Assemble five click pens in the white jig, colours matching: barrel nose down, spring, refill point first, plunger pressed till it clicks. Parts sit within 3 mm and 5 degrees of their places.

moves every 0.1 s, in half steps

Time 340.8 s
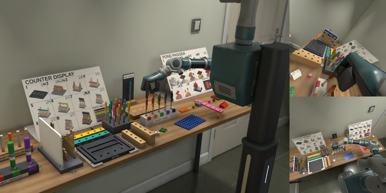C522 R511660641474594477416466458000t521545580i517548625m506544574r490540566l478539560e623624682

R500502497
R500500497
R500498497
R500496497
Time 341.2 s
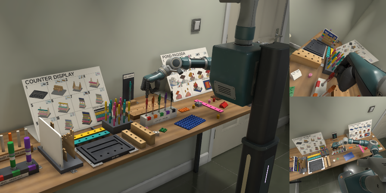C522 R511659641475594477415467458000t521545580i517548625m506544574r490540566l478539560e623624682

R500494497
R500490497
R503484500
R519486513
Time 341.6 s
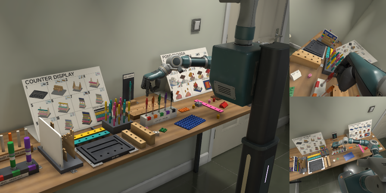C522 R512657642475594477415467458000t521545580i517548625m506544574r490540566l478539560e623623683

R536492526e540490508
R541502530e543494506
R532510524e536500502
R518514512
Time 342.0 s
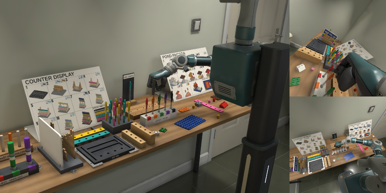C522 R520658648474594477415467458000t521545580i517548625m506544574r490540566l478539560e631622684

R504514502
R498514497
R499512496
hold
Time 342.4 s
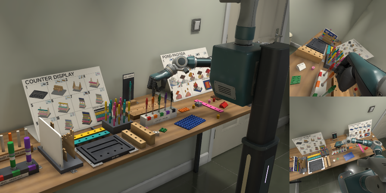C522 R520660648474594477416466458000t521545580i517548625m506544574r490540566l478539560e632623684

hold
R500508497
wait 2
R500506497
R500502497
R500500497
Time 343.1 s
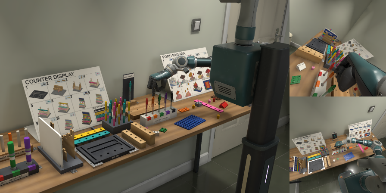C522 R520659648474594477415466458000t521545580i517548625m506544574r490540566l478539560e632623684

R499498496
R499496496
R501494494
R500490497
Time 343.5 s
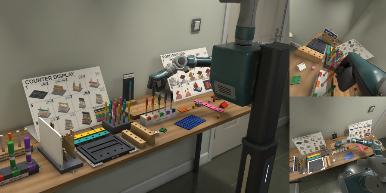C522 R520659648475594477415467458000t521545580i517548625m506544574r490540566l478539560e632622684

R503484500
R519486513
R537492528
R541504530
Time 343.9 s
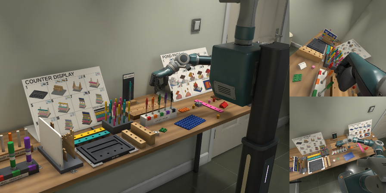C522 R524656652474594477415467458000t521545580i517548625m506544574r490540566l478539560e636621684

R533510523
R517512510
R504514502
R498514497
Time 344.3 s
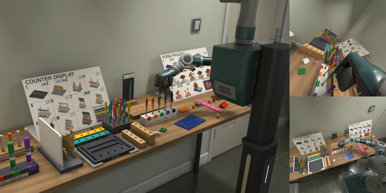C522 R528659655474594477415467458000t521545580i517548625m506544574r490540566l478539560e641622683

R499512496
hold
hold
hold
R499506498
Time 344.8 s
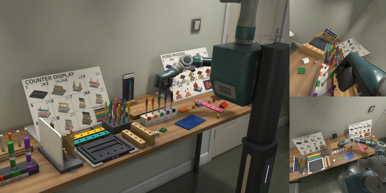C522 R528659655474594477416466458000t521545580i517548625m506544574r490540566l478539560e641623683

R500502497
R500500497
R500498497
R499496496
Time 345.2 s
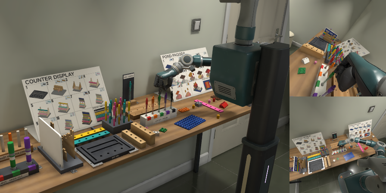C522 R528659655474594477415467458000t521545580i517548625m506544574r490540566l478539560e641622683

R499494496
R500488497
R507482503
R523486515e524486503
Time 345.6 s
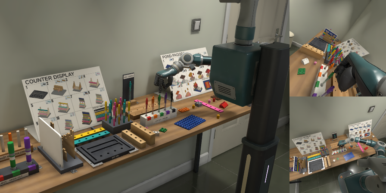C522 R529657656474594477415467458000t521545580i517548625m506544574r490540566l478539560e642621684

R540494528
R541504530
R532512521
R515514511
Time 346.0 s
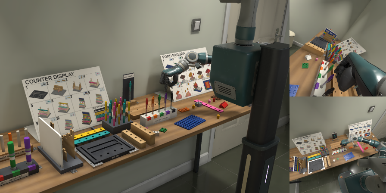C522 R537657662474594477415466458000t521545580i517548625m506544574r490540566l478539560e649620683

R503514500
R497512495
R497510495502500499500
hold
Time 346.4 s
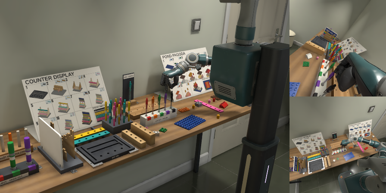C522 R537659662474594477415467458000t521545580i517548625m506544574r490540566l478539560e650621683

hold
hold
R499502496
R499500496
R499498496
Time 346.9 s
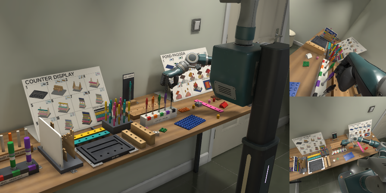C522 R537659662475594477415467458000t521545580i517548624m506544574r490540566l478539560e649621683

R499496496
R499494496
R500488497
R503484500
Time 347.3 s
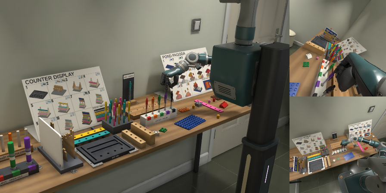C522 R537658662475594477415467458000t521545580i517548625m506544574r490540566l478539560e649620683

R519486513
R536494526
R541502530
R532510524
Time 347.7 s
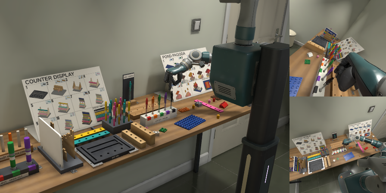C522 R543656667474594477415467458000t521545580i517548625m506544574r490540566l478539560e655619682

R516514513
R504514502e504498499
R500512497
R500510497
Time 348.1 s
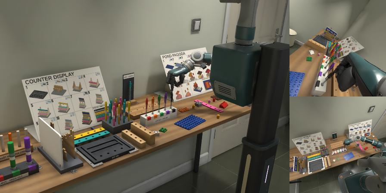C522 R545659669474594477415467458000t521545580i517548625m506544574r490540566l478539560e657619681

hold
hold
hold
R499502496
R499500496
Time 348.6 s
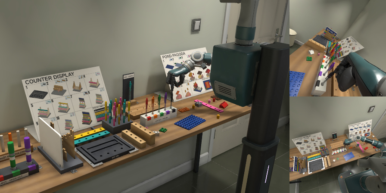C522 R545659669474594477415467458000t521545580i517548625m506544574r490540566l478539560e657619681

R499498496
R499496496
R499494496
R499490496
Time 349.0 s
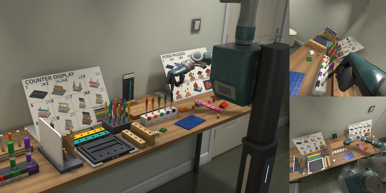C522 R545659669475594477415467458000t521545580i517548625m506544574r490540566l478539560e657619682

R500482497
R506462498
R516444501
R539438510
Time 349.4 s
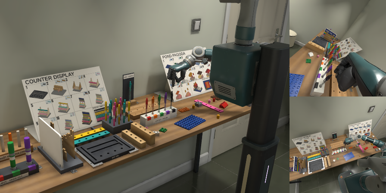C522 R547651669475594477415467458000t521545580i517548625m506544574r490540566l478539560e659616682

R556442517
R554456514
R537470508
R517484503
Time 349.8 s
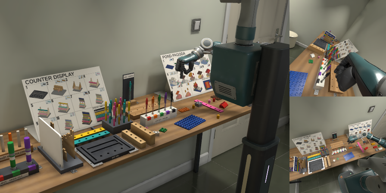C522 R557641673474594477415467458000t521545580i517548625m506544574r490540566l478539560e668610680

hold
hold
R500500497
hold
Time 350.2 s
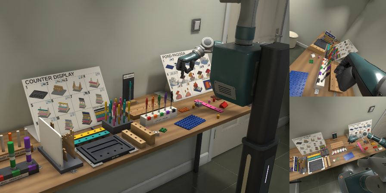C522 R558641673475594477415467458000t521545580i517548625m506544574r490540566l478539560e668610680

hold
hold
hold
hold
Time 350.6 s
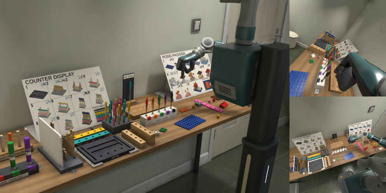C522 R558641673475594477415467458000t521545580i517548625m506544574r490540566l478539560e668610680

hold
hold
hold
hold
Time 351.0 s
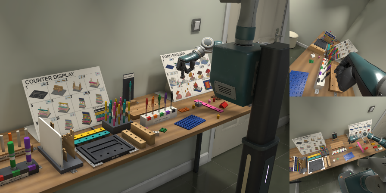C522 R558641673475594477415467458000t521545580i517548625m506544574r490540566l478539560e668610680

done
